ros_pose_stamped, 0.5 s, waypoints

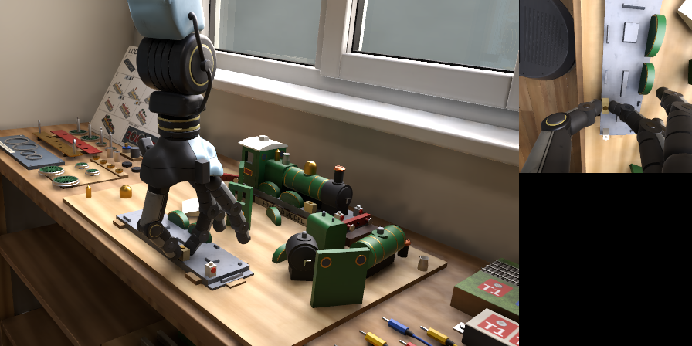R 514 -75 48, 6 1 -100, 97 23 6, 6, tips 0 -16 175, 30 94 176, 0 14 177, -30 98 176. Camera 260 -745 397, 47 83 -30, 88 -47 7
pose: {position: {x: 0.5137, y: -0.0752, z: 0.0478}, orientation: {x: 0.621, y: 0.783, z: 0.023, w: 0.017}}
gripper: {position: 0.0064}
thumb: {thumb_x: 0.0000, thumb_y: -0.0162, thumb_z: 0.1750}
index: {index_x: 0.0303, index_y: 0.0938, index_z: 0.1763}
middle: {middle_x: 0.0000, middle_y: 0.0135, middle_z: 0.1774}
ring: {ring_x: -0.0303, ring_y: 0.0976, ring_z: 0.1755}

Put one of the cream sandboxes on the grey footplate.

pose: {position: {x: 0.5137, y: -0.0753, z: 0.0457}, orientation: {x: 0.621, y: 0.783, z: 0.023, w: 0.017}}
gripper: {position: 0.0085}
thumb: {thumb_x: 0.0000, thumb_y: -0.0172, thumb_z: 0.1750}
index: {index_x: 0.0303, index_y: 0.0940, index_z: 0.1762}
middle: {middle_x: 0.0000, middle_y: 0.0147, middle_z: 0.1775}
ring: {ring_x: -0.0303, ring_y: 0.0972, ring_z: 0.1757}
